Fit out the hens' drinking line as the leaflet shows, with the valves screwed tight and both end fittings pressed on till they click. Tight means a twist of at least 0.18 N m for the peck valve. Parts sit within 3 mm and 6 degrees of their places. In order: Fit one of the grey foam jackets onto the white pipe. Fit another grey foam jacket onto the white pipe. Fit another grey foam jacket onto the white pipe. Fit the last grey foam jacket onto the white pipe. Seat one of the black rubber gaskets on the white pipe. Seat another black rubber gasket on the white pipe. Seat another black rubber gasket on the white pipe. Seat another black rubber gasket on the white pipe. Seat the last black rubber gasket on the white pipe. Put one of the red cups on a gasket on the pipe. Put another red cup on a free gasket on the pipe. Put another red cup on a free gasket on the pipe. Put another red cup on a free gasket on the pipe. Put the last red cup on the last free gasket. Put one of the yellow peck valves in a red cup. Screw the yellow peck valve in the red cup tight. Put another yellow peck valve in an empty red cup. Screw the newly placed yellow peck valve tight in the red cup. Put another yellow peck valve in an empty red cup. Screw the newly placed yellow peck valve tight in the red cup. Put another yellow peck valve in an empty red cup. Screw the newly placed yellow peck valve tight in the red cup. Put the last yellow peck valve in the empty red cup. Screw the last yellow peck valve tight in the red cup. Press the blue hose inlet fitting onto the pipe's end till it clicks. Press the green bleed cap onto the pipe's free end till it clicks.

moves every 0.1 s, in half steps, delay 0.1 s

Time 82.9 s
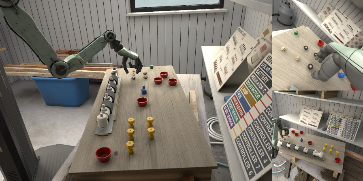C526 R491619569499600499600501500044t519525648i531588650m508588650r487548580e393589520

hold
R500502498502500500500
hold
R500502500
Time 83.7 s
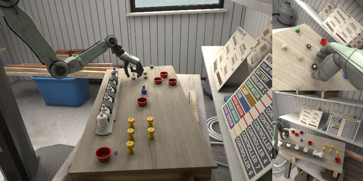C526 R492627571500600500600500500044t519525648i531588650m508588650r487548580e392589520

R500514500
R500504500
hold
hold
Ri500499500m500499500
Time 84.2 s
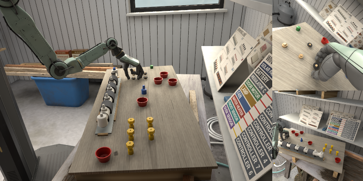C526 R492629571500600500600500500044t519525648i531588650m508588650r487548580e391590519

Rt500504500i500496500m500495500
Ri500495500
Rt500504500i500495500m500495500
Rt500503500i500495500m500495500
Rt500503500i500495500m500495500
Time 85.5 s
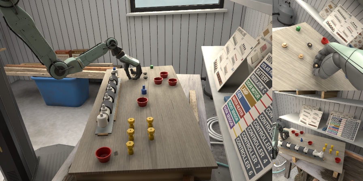C526 R492629571500600500600500500021t520533649i531573650m508573651r487548580e391590519

Rt500507499i499496499m500496499
Rr500500496
Rr500500497
Rr500501497
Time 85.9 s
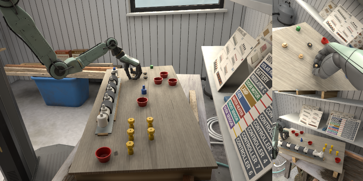C526 R492629571500600500600500500020t519533649i531573650m508572650r487548574e391590519

hold
hold
R500490500r500501499
R500476498
R496460491
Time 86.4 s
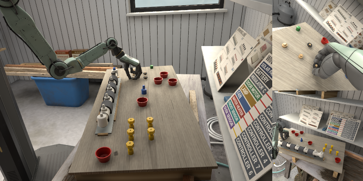C526 R491628571500600500600500500020t519533649i531572650m508572650r487550572e391590519

R488448476
R479446454
R470450431
R464458416
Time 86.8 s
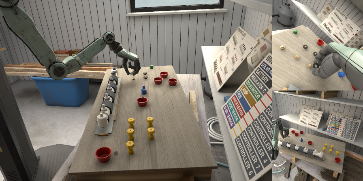C526 R489618565500600500600500500020t519533649i531572650m508572650r487550571e390591517

R461466412
R461472410
R459476411
R459480409
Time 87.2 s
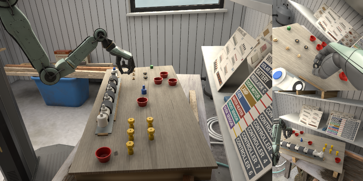C526 R481610546501600501600499500020t519533649i531572650m508572650r487550571e382594509

R460480409
R460482409
R460484409
R460486409
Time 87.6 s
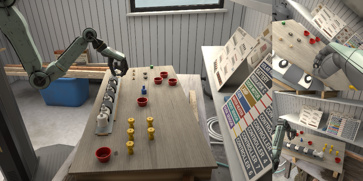C526 R472605526500600501600500500020t519533649i531572650m508572650r487550571e372596502

R459490409
R464502424
R474512442
R487512468
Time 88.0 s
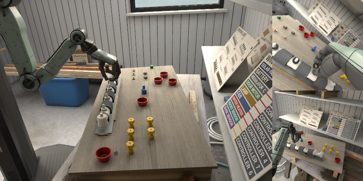C526 R463603507500600501600500500020t519533649i531572650m508572650r487550571e363596499

R495506489
hold
hold
R502516500
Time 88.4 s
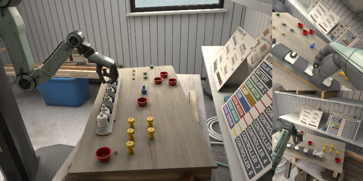C526 R461605503500600500600500500020t519533649i531572650m508572650r487550571e360596499

R502532500
R500534502
R500530500
R500516500
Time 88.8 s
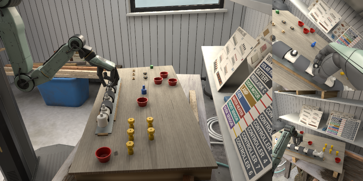C526 R461610503499600500600501500020t519533649i531572650m508572650r487550571e357596499

hold
R500500500
hold
Rt501505499i500498500m500498499
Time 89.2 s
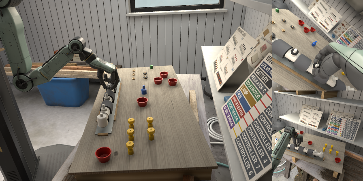C526 R461612503500600500600500500020t519533649i531572650m508572650r487550571e356596499

R500500500500498500500t500502500i500499500m500499500
R500500500500496500500t500499500i500500499m500501500
Ri500501500
Rt500499500m500501500
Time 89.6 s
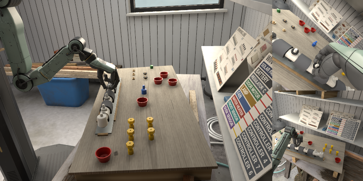C526 R461612503500600500600500502022t519532649i531573650m508573650r487550571e356596499

Ri500502500m500501500
Rt500497500i500503500m500503500
Rt500495500i500508500m500508500r500499502
Rt500494500i500510500m500511500r500499505
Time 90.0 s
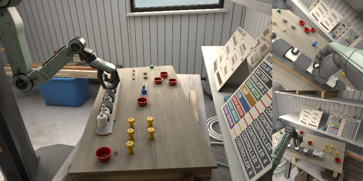C526 R461612503500600500600500502027t519530649i531576650m508576650r487550572e356596499

R500494500t500502499i500501499m500502499r500499506
R500482500t500500499i500501499m500501499r500499505
R500472500t500497500i500504500m500504500
R500468500t500494500i500507500m500507500r500500502
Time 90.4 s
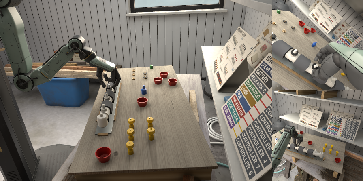C526 R461610503500600500600500502035t519528649i531582650m508582650r487548578e357596499

R507472513t500497500
R520480534i500502500m500502500
R534488558t500501500
R544498576
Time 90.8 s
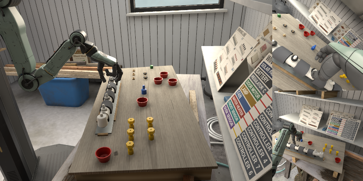C526 R464604508500600500600500502045t519524649i531588650m508588650r487549580e363596499

R548504585
R551508587
R551510587
R551512587
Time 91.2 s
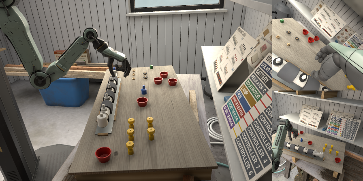C526 R475605527499600499600501501045t519524649i531588650m508588650r487549580e375595502

R551512587
R551512587502502498500
R551512587
R551512587
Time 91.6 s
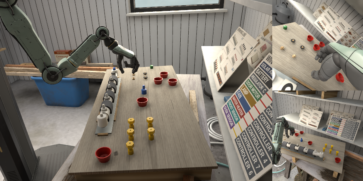C526 R487608546499600499600501501045t519524649i531588650m508588650r487549580e387593510

R551512587
R551512587
R550512585
R550516585
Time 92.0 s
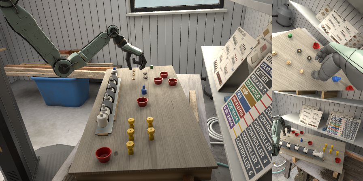C526 R498611566499600499600501500045t519524649i531588650m508588650r487549580e398587520

R550522585502502500500
R549530581
R542536568
R527542547
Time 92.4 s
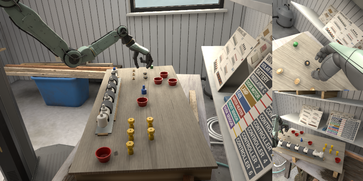C526 R509616584499600499600501500045t519524649i531588650m508588650r487549580e409579531

R516538523
R506520507
hold
hold
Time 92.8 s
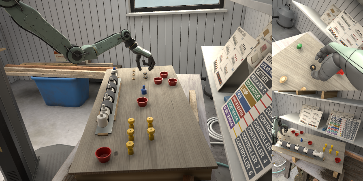C526 R512622590499600500600501500045t519524649i531588650m508588650r487549580e412575535

hold
hold
R502518500
R500534500
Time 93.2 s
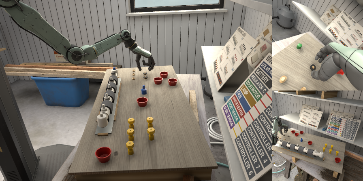C526 R512623589500600500600500500045t519524649i531588650m508588650r487549580e412575535

R500534500
R500524500
R500512500
hold
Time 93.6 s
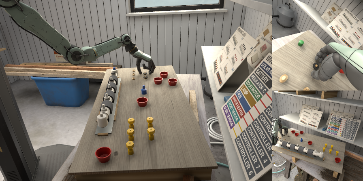C526 R512629589500600500600500500045t519524649i531588650m508588650r487549580e412576535

hold
Rt500502500i500499500m500498500
Rt500505500i500495500m500495500
Rt500505500
Rt500505500i500495500m500495500
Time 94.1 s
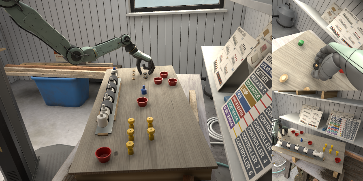C526 R512629589500600500600500500038t519528649i531585650m508585650r487549580e411576535

Rt500504500i500495500m500495500
Rt500504500i500495500m500495500
Rt500504500i500495500m500495500
Rt500505500i500495500m500495500
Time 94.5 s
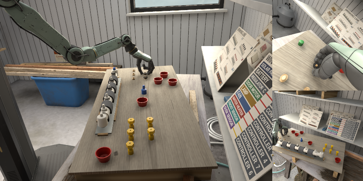C526 R512629589500600500600500500027t519532649i531578650m508579650r487549580e411576535

Rt500505500i500495500m500495500
Rt500502500i500495500m500495500
Rt500503499i499499499m500499499
Rt500507498i499499499m500499498r500500497
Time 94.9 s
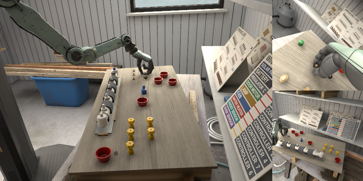C526 R512629589500600500600500500021t519534649i531574650m508574651r487549580e412576535

Rm500499499r500500496
Ri500497500m500497500
Rm500497499r500500497
Rr500500497
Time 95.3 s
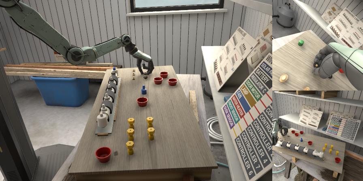C526 R512629589500600500600500500020t519536649i531575650m508575650r487549576e411576535

hold
R500498500r500501497
R500486500
R499472494
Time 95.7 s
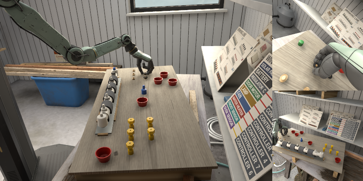C526 R512629589500600500600500500020t519536649i531575650m508575650r487549572e411576535

R487464470
R474466442
R463470418
R458474405
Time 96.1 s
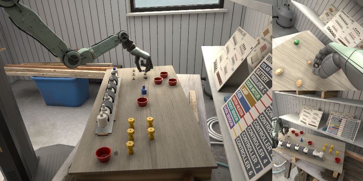C526 R508621581500600500600500500020t519536649i531575650m508575650r487550571e408580531

R457478401
R457478401498500500500
R457480401
R456482399
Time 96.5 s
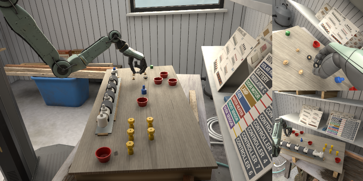C526 R498616559501600500600499500020t519536649i531575650m508575650r487550571e397588518

R456482399
R456482399
R456480399
R456480399
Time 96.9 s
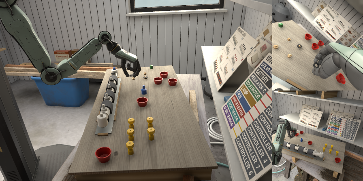C526 R488612537501600500600499500020t519536649i531575650m508575650r487550571e386593508

R456482399
R456482399
R454480400
R454480400
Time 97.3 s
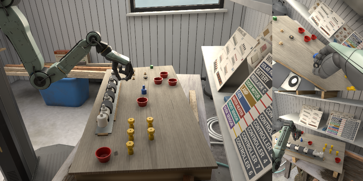C526 R478607515501600500600499500020t519536649i531575650m508575650r487550571e376595501

R456482399
R456484399
R456488399
R457494403
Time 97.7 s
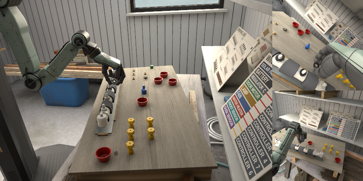C526 R468603493501600501600499500020t519536649i531575650m508575650r487550571e369596498

R465506418
R473514438t501505499i499496498r500501500
R486510466
hold
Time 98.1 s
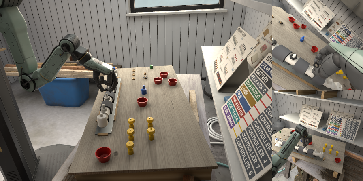C526 R461605477500600501600500500020t519535649i531574650m508575650r487550571e365596498

hold
hold
R498508500
R496518501
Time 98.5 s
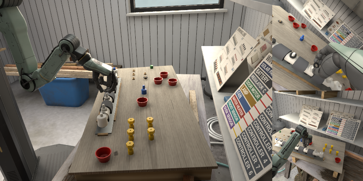C526 R461605477500600500600500500020t520535649i531574649m508575650r487551571e365596498

R498524500
R498526500
R500526500
R500524500
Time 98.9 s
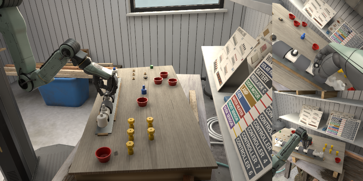C526 R461610477500600500600500500020t520535649i531574649m508575650r487551571e362596499

R500514500
hold
hold
R500500500500498500500t501504499i500498500m500498500
R500500500500496500500t500501500i500499500m500499500
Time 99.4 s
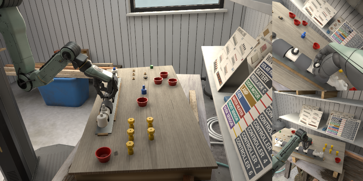C526 R461613477500600500600500500020t520535649i531574649m508575649r487551571e360596500

Rt500499500i500500499m500501500
Ri500501500
Rt500499500i500501500m500501500
Ri500501500m500502500
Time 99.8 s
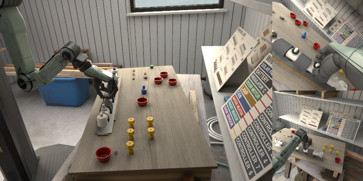C526 R461613477500600500600500502023t519534649i531575649m508575649r487551571e360596500

Rt500497500i500503500m500504500
Rt500494500i500507500m500508500r500499502
R500498500t500499500i500502500m500502500r500498505
R500484500t500498500i500504500m500503500r500499506
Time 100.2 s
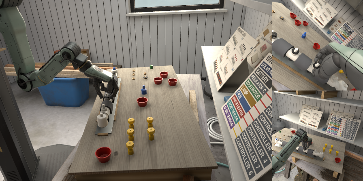C526 R461613477500600500600500502030t519530649i531579650m508580649r487550572e360596500

R500472500t500496499i500506500m500505500r500499505
R500468500t500495500i500507501m500506501r500500503
R503468505t500496500i500504500m500504500r500500502
R514466525m500502500
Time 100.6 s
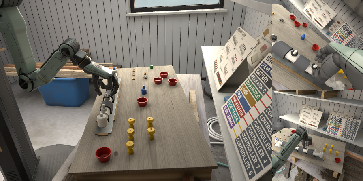C526 R461608477500600500600500501041t519526648i531586650m508586650r487548578e363596499

R526470549
R540484575
R549498589
R550510593
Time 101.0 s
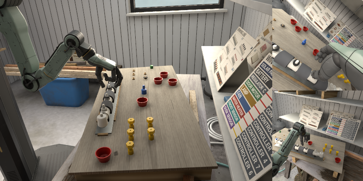C526 R466602487500600499600500501044t519525649i531587650m508588650r487549579e369596498

R550516593
R550518593
R550518593
R550520593
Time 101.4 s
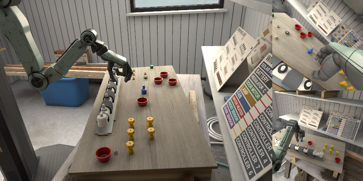C526 R478605508499600499600501501044t519525649i531587650m508588650r487549579e376595500

R550520593502502500500
R552518593
R552518591
R550520591502500498500
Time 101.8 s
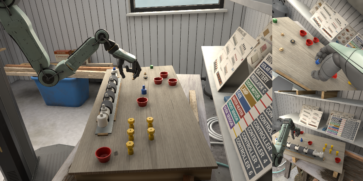C526 R489609529499600499600501500044t519525649i531587650m508588650r487549579e386593506

R550520593
R550520593
R552522591
R551526589
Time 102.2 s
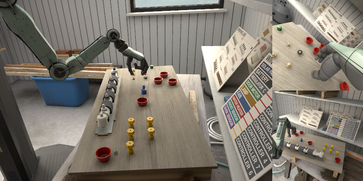C526 R500613550499600499600501500044t519525649i531587650m508588650r487549579e397589514

R546530586502502498500
R536536568
R524534544
R513520520
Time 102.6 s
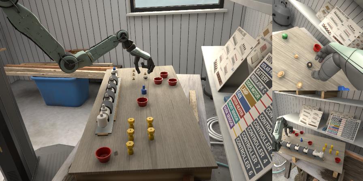C526 R510620568499600499600501499044t519525649i531587650m508588650r487549579e406583524

R505508503
hold
hold
hold
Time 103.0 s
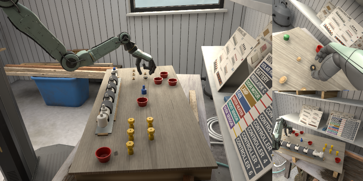C526 R512622571500600500600500499044t519525649i531587650m508588650r487549579e408582525

hold
hold
R500500498
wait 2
R500504500
R500518500
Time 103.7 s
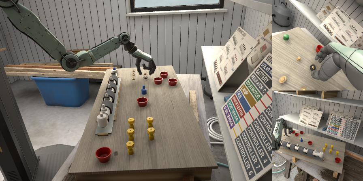C526 R512622570500600500600500499044t519525649i531587650m508588650r487549579e407582525

R500532500
R500532500
R498524500
R498512500
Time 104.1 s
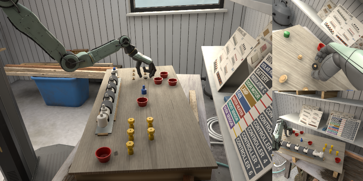C526 R512628570500600500600500500044t519525649i531587650m508588650r487549579e407582524

hold
hold
Rt500502500i500499500m500498500
Rt500505500i500496500m500495500
hold
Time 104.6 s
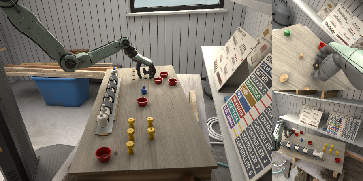C526 R511629570500600500600500499044t519525649i531587650m508587650r487549579e406582524

Rt500505500i500496500m500495500
Rt500504500i500496500m500495500
Rt500504500i500496500m500495500
Rt500505500i500496500m500495500
